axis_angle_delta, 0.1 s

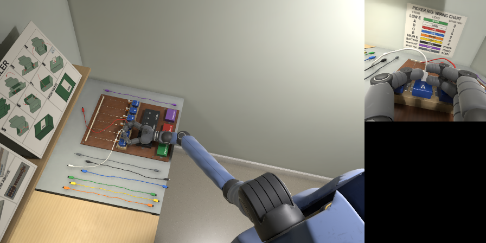R 280 -1002 75, 84 -54 -6, -53 -83 15, 4, tips 0 -15 159, 15 10 161, -15 13 161. Base. Camera 505 -137 1557, -32 -45 -83, -90 42 12

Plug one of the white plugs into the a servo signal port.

position: 0.0 0.0 0.0; rotation: 0.41 0.10 0.90 0.1; gripper: 0.0; thumb: 0.0 0.6 -0.5; index: 0.0 -0.4 -0.4; middle: 0.0 -0.6 -0.4
base: 0.0 0.0 0.0
